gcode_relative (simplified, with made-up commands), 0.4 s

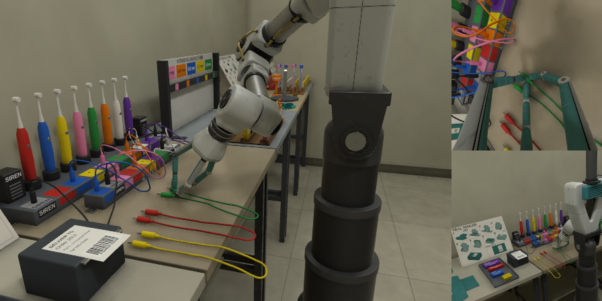R 411 -124 15, 60 -11 -79, -78 15 -61, 10, tips 0 -9 198, 11 5 199, -11 5 199. Base. Camera 45 644 391, 28 -91 -31, -96 -29 -1

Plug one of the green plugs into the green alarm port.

G91 G1 X13.1 Y-0.6 Z27.2 A0.0 B0.0 C0.0 S0.0
M100 (index) -0.7 1.1 -0.2
